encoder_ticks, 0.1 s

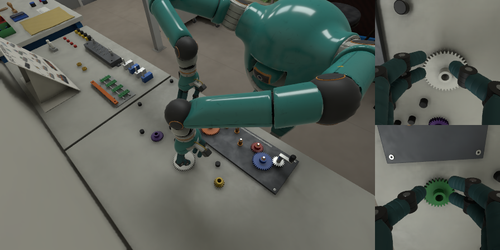R joints 140 69 -103 123 104 -70 72, 436 -134 66, 5 1 -100, 99 12 5, 27, tips 0 -23 145, 12 21 147, -12 22 147. L joints 135 42 -104 72 -61 78 58, 587 60 60, -6 0 -100, 99 11 -6, 27, tips 0 23 146, 12 -21 147, -12 -22 147. Torso joints 352. Base. Camera 747 326 639, -32 -52 -79, -77 62 -10
3641,2831,872,3453,3227,1250,2863,27,0,-23,145,12,21,147,-12,22,147,3582,2523,861,2862,1352,2940,2704,27,0,23,146,12,-21,147,-12,-22,147,352,0,0,2048

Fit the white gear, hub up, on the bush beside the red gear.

3626,2874,849,3459,3204,1257,2823,27,0,-22,145,12,21,147,-12,22,147,3566,2450,868,2766,1356,2948,2685,28,0,23,146,12,-22,147,-12,-23,147,352,0,0,2048
